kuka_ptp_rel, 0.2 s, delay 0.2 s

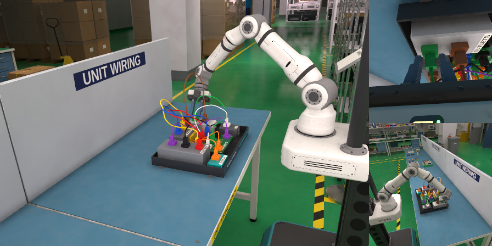R joints 19 46 90 -142 -63 47, 624 -62 94, 0 58 -81, -100 -1 0, 30. Torso joints 495. Base. Camera 64 1320 636, 38 -85 -37, -92 -40 -4

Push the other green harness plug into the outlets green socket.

PTP_REL {A1 1.91, A2 -1.07, A3 -5.09, A4 -2.23, A5 -5.88, A6 2.64}
GRIP(37.9)
